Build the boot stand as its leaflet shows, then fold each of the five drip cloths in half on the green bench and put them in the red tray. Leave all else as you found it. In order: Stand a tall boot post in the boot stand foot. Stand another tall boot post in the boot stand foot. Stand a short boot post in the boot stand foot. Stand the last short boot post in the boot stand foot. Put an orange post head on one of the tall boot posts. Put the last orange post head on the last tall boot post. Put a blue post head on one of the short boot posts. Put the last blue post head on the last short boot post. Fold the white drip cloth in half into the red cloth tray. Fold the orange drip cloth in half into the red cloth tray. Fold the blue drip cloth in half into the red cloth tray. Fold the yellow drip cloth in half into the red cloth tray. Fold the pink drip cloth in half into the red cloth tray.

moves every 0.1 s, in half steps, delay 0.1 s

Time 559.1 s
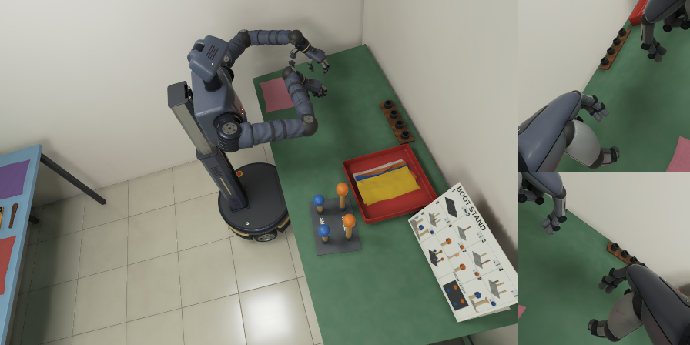C557 R504834558504600499600496508052t515513625i524580626m506580626r490540566l479539560e493790477 L510834603504600500407504537052t515487625i523420625m506420626r490460566l479461560e415798645

B477498570
B479498565
L503500499 B481498558
B483499551
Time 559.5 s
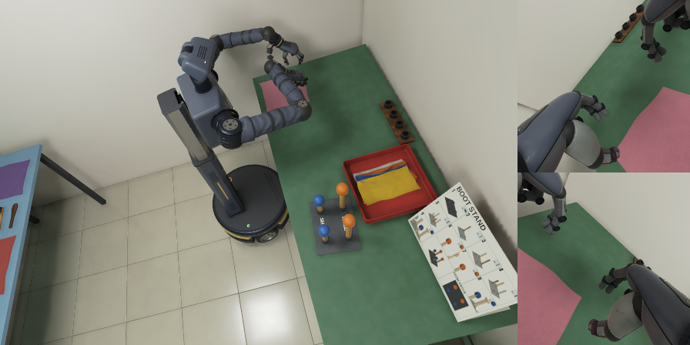C557 R484834577504600500596496527052t515513625i524580626m506580626r490540566l479539560e488790498 L482834622504600500402504518052t515487625i523420625m506420626r490460566l479461560e376798645

R503500497 B485499545
L503500497 B487499539
B490499532
B492499523
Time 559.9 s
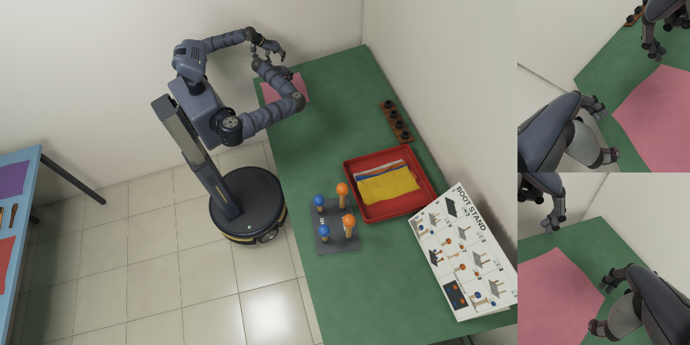C557 R465834590504600501591496542052t515513625i524580626m506580626r490540566l479539560e483790510 L456834634504600501400504502052t515487625i523420625m506420626r490460566l479461560e351798640

B495499515
R503500497 L505500498
hold
L503500499
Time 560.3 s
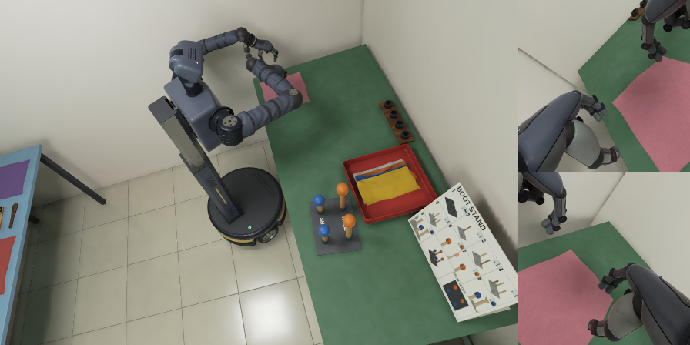C557 R458834593504600501589496546052t515513625i524580626m506580626r490540566l479539560e481790514 L447834636504600501400504497052t515487625i523420625m506420626r490460566l479461560e343798638

hold
hold
hold
hold
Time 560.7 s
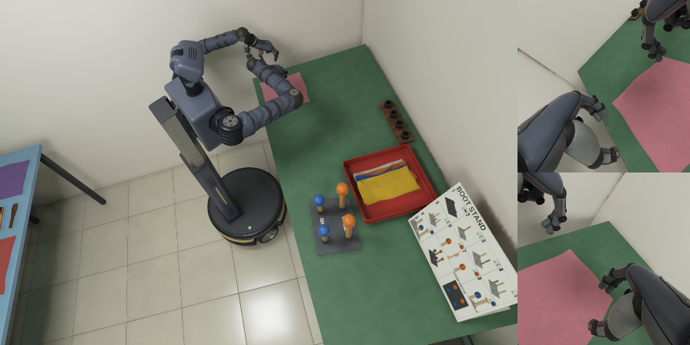C557 R459834592504600501589496546052t515513625i524580626m506580626r490540566l479539560e481790514 L448834636503600501400503498052t515487625i523420625m506420626r490460566l479461560e343798638

hold
R503506497i500501500m500501500 L503506497m500499500 B500500500
R505512493500502500500 L507512494
R509520488499504502500 L512520490499502502500
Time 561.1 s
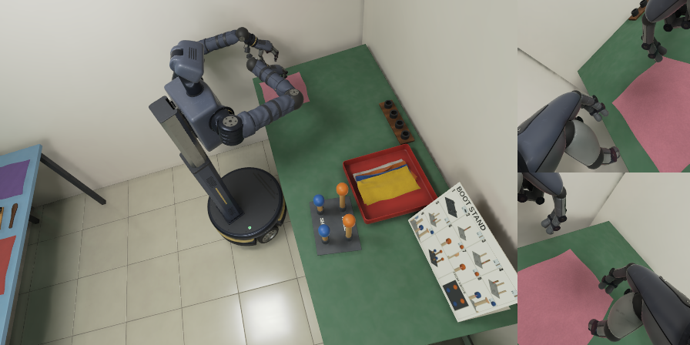C557 R459834592504600501589496546052t515513625i524580626m506580626r490540566l479539560e481790513 L448834636503600501400504497052t515487625i523420625m506420626r490460566l479461560e343798638

R514528486499504502500 L518528487499504502500
R518536481499504502500 L523536483
R519542479499506502500 L526542482499504502500
R522546476499506502500 L529546479499504502500
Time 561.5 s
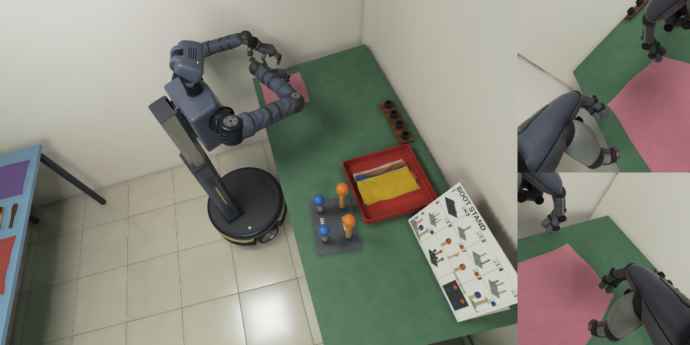C557 R462840589503600501590497544053t515513625i524581626m507581626r490540566l479539560e482794510 L452840633502600501400503499053t515487625i523420625m506419626r490460566l479461560e347801637

R522550476499506502500 L531550480499504502500
R522554476499506502500e507520475 L527554478499504502500
R519556479499506502500 L524556481
R514554486 L518554487500502500500
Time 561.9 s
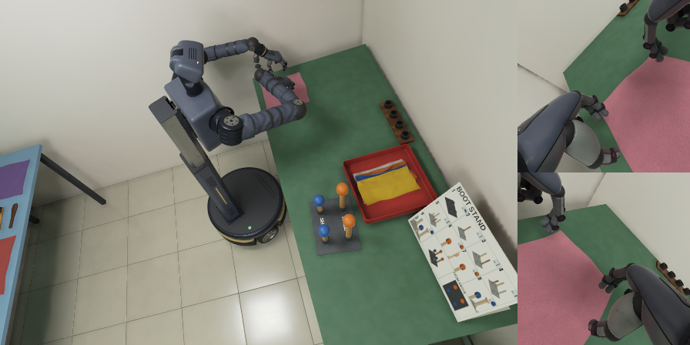C557 R466851584501600500592499539053t515513625i524581626m507581626r490540566l479539560e484799505 L458851629501600500400501502053t515487625i523420625m506419626r490460566l479461560e354807635

R505552491502502501500 L509552493
R501546496 L503546497
R500538500 L501538498
R500528500 L500528500
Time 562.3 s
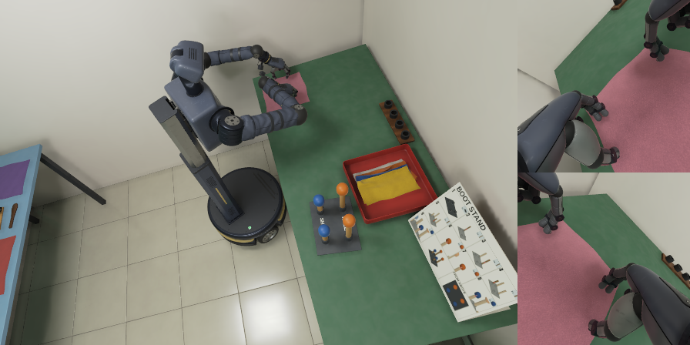C557 R468861582500600500593499538053t515513625i524581626m507581626r490540566l479539560e483804502 L460861627500600500400500503053t515487625i523420625m506419626r490460566l479461560e357812632

R500522500 L498522499
R500514500 L500514500
R500510500e499498504 L500510500
R500508500 L500508500
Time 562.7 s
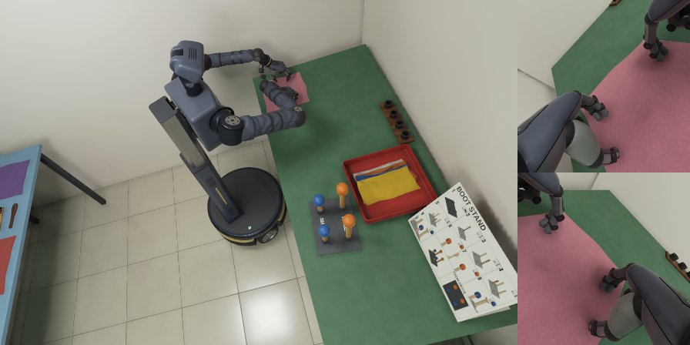C557 R468867582501600500593499538053t515513625i524581626m507581626r490540566l479539560e482807501 L460867627501600500400501503053t515487625i523420625m506419626r490460566l479461560e357814631

R500508500 L500508500
Rt501500500
L500508500
Lm501500499
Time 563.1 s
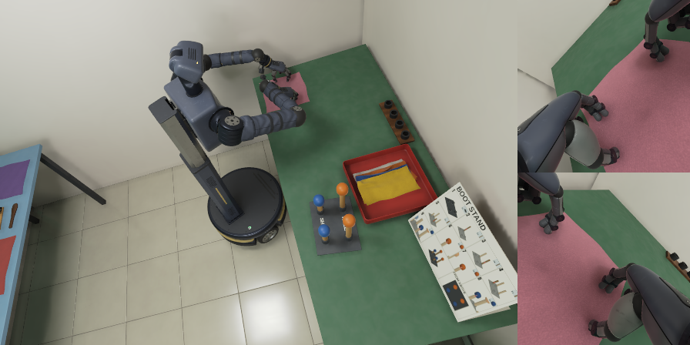C557 R468867583500600501593499537053t514513624i524581626m506581625r490540566l479539560e482806502 L461867627501600500400501503053t515488625i523420625m506419626r490460566l479461560e357814631

Lm501499499
Rt501504500i500495500m500496500 Lt500496500i500504500m501504500
Rt501505500m500495500 Lt500495500i500505500
Ri500494500
Ri500493500m500495500 Li500505500m499505500
Ri500494500m500494500 Li500505500m499505500
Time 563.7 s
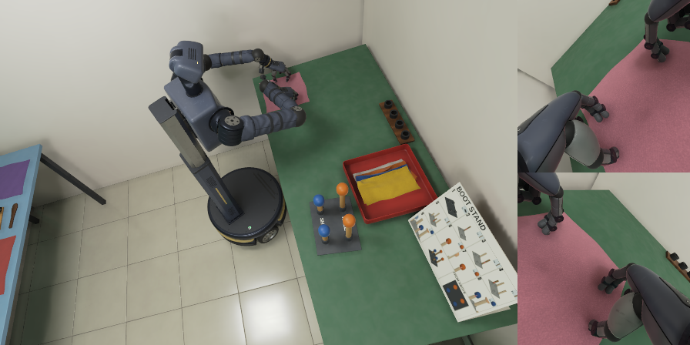C557 R468867583501600501593499538050t514513624i524576626m506579626r490540566l479539560e482806502 L460867627500600500400500503049t515487625i523423625m507423625r490460566l479461560e357814631

Ri500493500 Lt500495500i500505500m500505500
Rt501500500i499492500m500494500 Li500505500m500505500
Ri499492499m500494499 Lt500494500i500506500m500505500
Ri499496499m500494500 Li500506500m500505500
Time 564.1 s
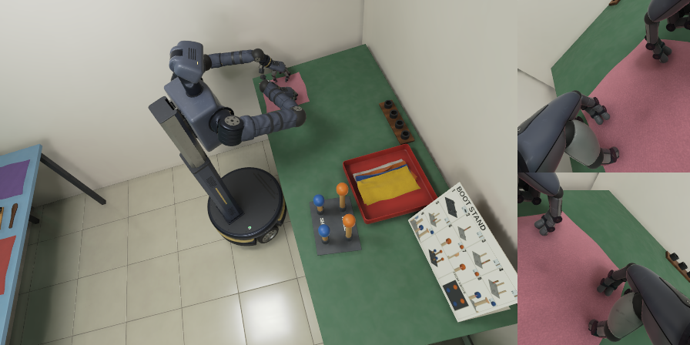C557 R468867583501600501593499537045t514513624i524572626m506574626r490540566l479539560e482806502 L460867627500600500400500503044t515487625i524428626m506428625r490460566l479461560e357814631

R499510497497500501500m500494500 Lt500498500i500507500m500505500
Rm500495500 Li500508500m500505500
R499508497m500494500 L497508501i500503499m500505500
Lm500505500
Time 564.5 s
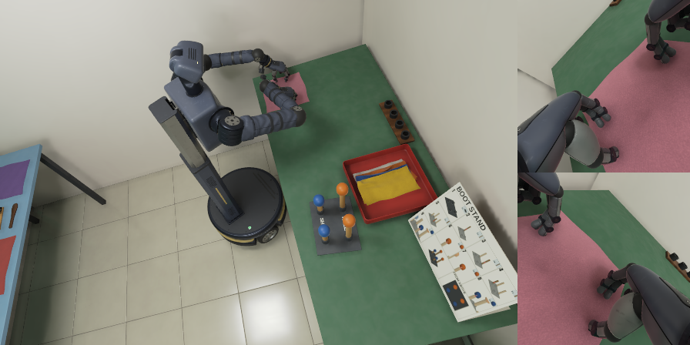C557 R469867583501600501593499537042t514512624i524570626m506568626r490540566l479539560e482806502 L461867627501600500400501503039t515486625i524430627m506434625r490460566l479461560e357814631

Rm500494500 Lm500505500
Rt501509499i500496499m500496498l500500499 Lm500505500
Rt501516498i500493498m499493497r500500497l500500497 Lm500506500
Rt501521497i499491498m499490496l501500497 Lm500506500
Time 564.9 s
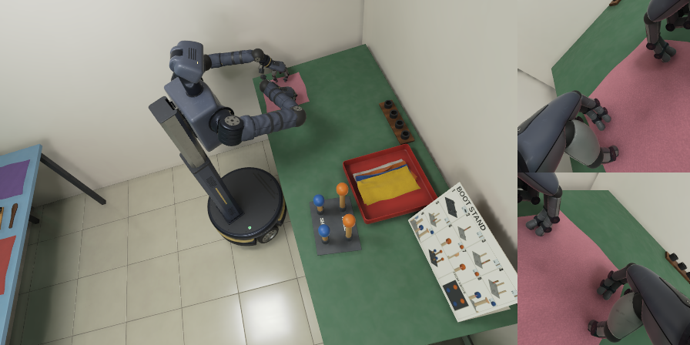C557 R469867583501600501593499537039t515513624i523568625m507567626r490540566l479539560e482806502 L460867627501600500400501503033t515485625i524433625m506440626r490460566l479461560e357814631

R500508500t501519497r500500497 Lm500506500
Rt501517497i499495499m500495499r500500497l501501497 L500510500m500506499
Rt500496501i501503502m500502503r500500503l500500503 Lm500504499
R504506500i501501502m500501503 Lt501489499i499503500m500504498l500500499
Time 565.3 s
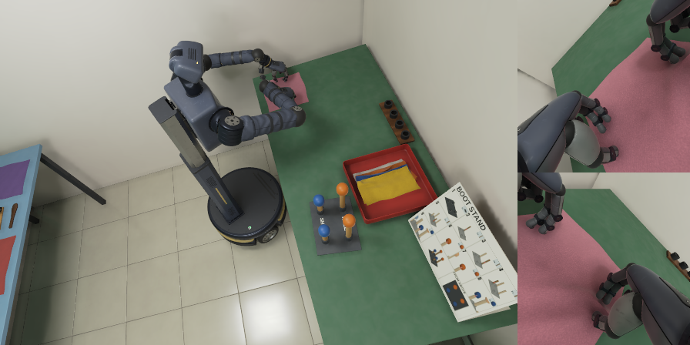C557 R468867582500600500593500538015t515528622i522559623m506557622r490540562l479539556e481807502 L461867627501600500400501503031t514485625i524433625m506445626r490460566l479461560e357814631

R504508500m500499502 Lt502482498i499507499m499505497r500500498l500500498
Ri501499501m500497501 Lt502477496i499509498m499507496r500500497l501500497
Ri501498501m500497501 Lt502478496i499508498m499506497
Ri501497501m500496501 Lt502481496i499506499m500505499r500500497l501499497
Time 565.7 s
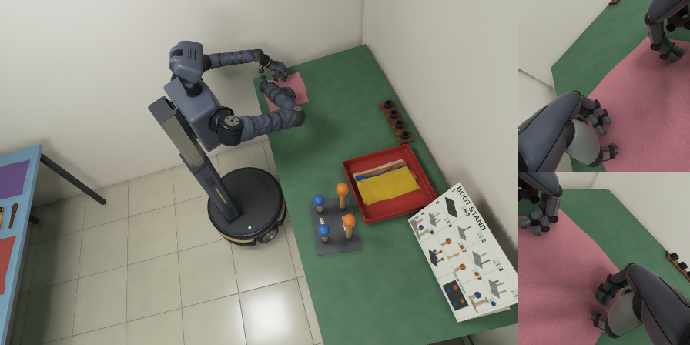C557 R468867583501600501593499537016t515526623i523558625m506556625r490540566l479539560e482806502 L460867627500600500400500503018t515478624i523439624m506452623r491460564l479461558e357814631

R498512499i500497500m500496500 Lt501487497i500504499m500504499r500500497
R502502501500500500500i500496500m500495500 L500502500500500500500t499508503i501499502m501498504r499500504l499500503
Ri500496500m500501500 L497500501i501499502
R498502499m500501500 Li501499502
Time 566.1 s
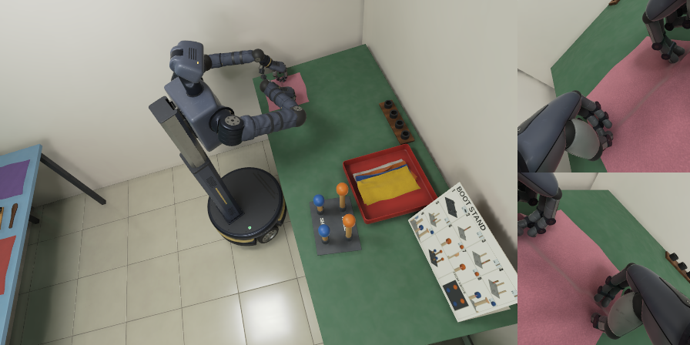C557 R469867583501600501593499537015t515522624i524553625m506552625r490540566l479539560e482806502 L461868627501600500400501503000t516464622i523444623m506455623r490460562l479460556e357814631

Ri500496500 Lt499507501i501502501m500499501r500499501
Rt500503500i500496499 Li501504501
Rt500510499i499497499m500497499r500500499l500500499 Li500504500
Rt501517497i498494497m500493497r500500497l500500497 Li500506499
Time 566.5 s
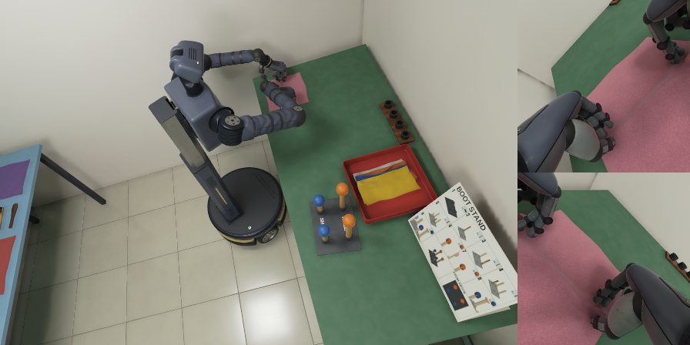C557 R469867583501600501593499537014t515522624i524550626m506553625r490540566l479539560e482806502 L461867627501600500400501503007t515472624i524445626m506454625r490460566l478461559e357814631

Rt502520496i498494497m499491496l501500497 Li500507498
Rt501516496i498493497m499492497r500500497
Rr500500497l501501497 Lt500495500i499501500
Ri498493498m500494498 Lt501489498i499501499m500504498r500500499l501500499
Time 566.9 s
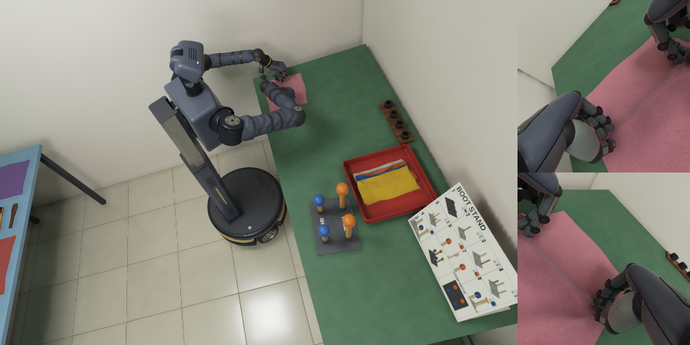C557 R469867583501600501593499537000t516533623i523547624m506547623r490540563l479539557e482806502 L461867627501600500400501503006t515473624i524451625m506454625r490460566l478461559e357814631

Rt501513496r500500497 Lt502483496i498504498m499507496r500500497l501500497
Ri498493497m500494497r500500497l500500498 Lt502482495i498506498m499508496
Rt501515496m499493497l500500498 Lm499505497r500500497
Rr500501497l500500498 Lt501488496i499504498r500500497l501499498
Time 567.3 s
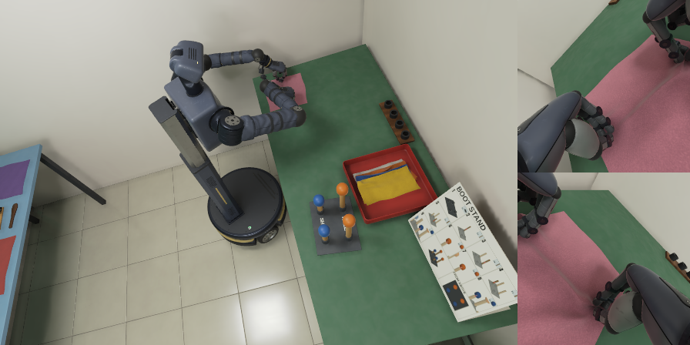C557 R469867583501600501593499537000t516533623i523545624m506546624r490540560l479540554e482806502 L460867627500600500400500503000t515464623i523454624m506457623r490460564l479461557e357814631

Rm499493497l500501498 Lt501488496i499505498l501499498
Lr500500497l500499498
Rr499501499 Lr500500497l500500498
R500500500t501514496i498495498m502495497 L502498501t501490496i498504498m500502498
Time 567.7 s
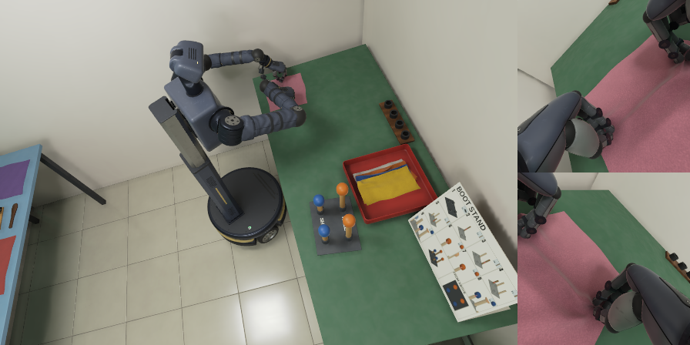C557 R469867583501600501593499537000t515533624i524546624m503545624r490541557l479541552e482806502 L460867627500600500400500503000t516462623i523454624m506457623r490460561l479460555e357814631

R498496499t501506498i500505501m503505500r500499502l500500501 L502492501t500499499i500494501m501492501r500500501l501500501
R499490497497500501500t500494500i501518502m502519502r500499506l501499506 L502486501t499511502i502480503m501479503l500500502
R499484497t499488501i500524501m501525501r500499505l500499505 L502482501t499517502i501477501m501473502r500499505l500501505
R500480500t499486502i500519501l500499503 L500480500i500483501m500480501
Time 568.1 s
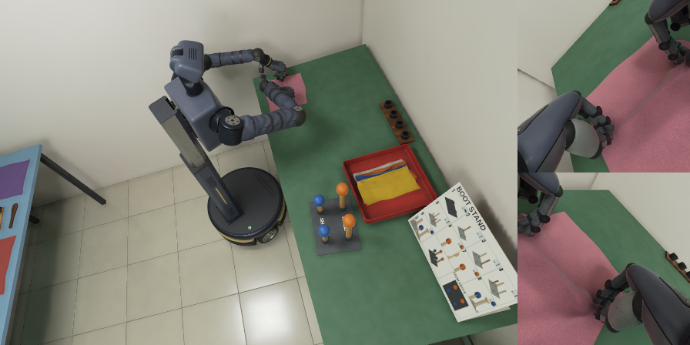C557 R468866582501600500593500537001t516535623i524551625m506550624r490540559l479541553e482806502 L460866627500600500400500503000t516463622i524448625m507450624r490460560l479460555e357813631

R500482500t500491501i499513500m500512500r500500502l500500502 L498482499i499489499m499488500r500500504l500501504
R498486499t500497500r500500502 L498486499
R498492499r500500502 L500490500r500500502
R500496500r500500502l500500502 Lm500499500
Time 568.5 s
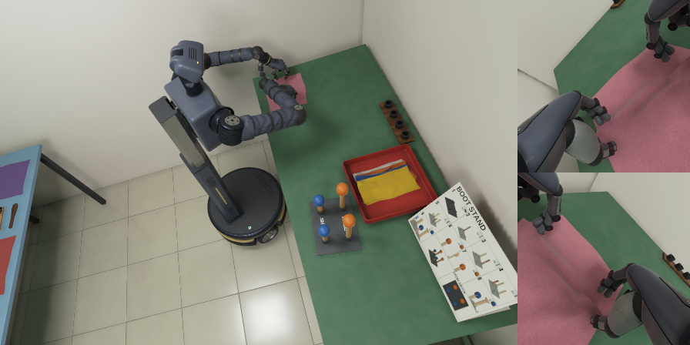C557 R468863582500600500593500537035t515521625i524572626m506572626r490540563l478540557e482805502 L460863627500600500400500503035t515478624i524429626m506428625r490460565l478461559e356812632

R500498500r500500502 L500498500
Rr500500502
Rl501499501
hold
R500500500t500501500i500498500m500499500 Lt500498500i500501500m500501500
R502498501 L504498501t501493499i500503499m500504499r500500499l501500499
